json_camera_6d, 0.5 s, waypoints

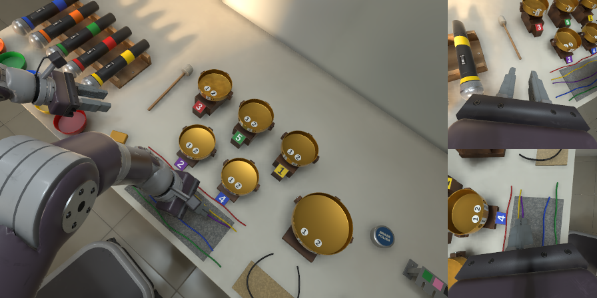R -55 152 696, 48 53 70, -40 84 -36, 1. L -311 -124 723, 64 4 76, 36 87 -34, 30. Camera 749, 10 -40 -91
{"right": {"position": [-0.055, 0.152, 0.696], "rotation": [0.780, 0.103, -0.618, -0.398, 0.844, -0.360], "gripper": 0.001}, "left": {"position": [-0.311, -0.124, 0.723], "rotation": [0.674, -0.497, -0.546, 0.360, 0.867, -0.345], "gripper": 0.030}}

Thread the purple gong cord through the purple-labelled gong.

{"right": {"position": [-0.143, 0.082, 0.701], "rotation": [0.788, -0.112, -0.605, -0.068, 0.962, -0.266], "gripper": 0.000}, "left": {"position": [-0.311, -0.125, 0.723], "rotation": [0.675, -0.497, -0.546, 0.360, 0.867, -0.344], "gripper": 0.030}}
